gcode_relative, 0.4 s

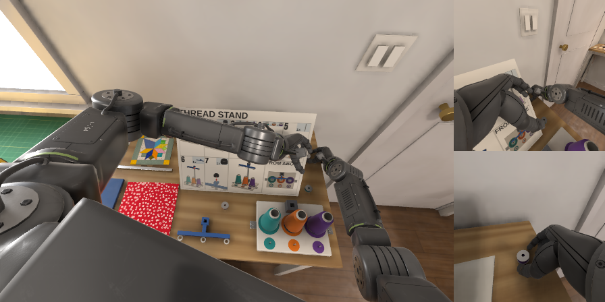R 650 -100 18, 17 59 -79, 96 -28 0, 21, tips 13 16 104, 13 63 105, 5 36 62, -8 34 55, -18 33 50. L 470 -49 229, 0 -62 -78, -100 0 0, 55, tips 12 -5 105, 20 -73 105, 6 -73 105, -8 -34 56, -18 -33 50. Base. Head 23 56. Camera 120 28 707, 51 22 -83, 39 -92 0

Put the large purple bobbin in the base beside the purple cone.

T1 G91 G1 X0.3 Y1.2 Z-1.8 A0.0 B0.0 C0.0 S18.1
T1 M100 (thumb) 0.3 2.2 0.3
T1 M100 (index) -0.1 -3.5 0.3
T2 G91 G1 X0.0 Y0.0 Z0.0 A0.0 B0.0 C0.0 S55.0
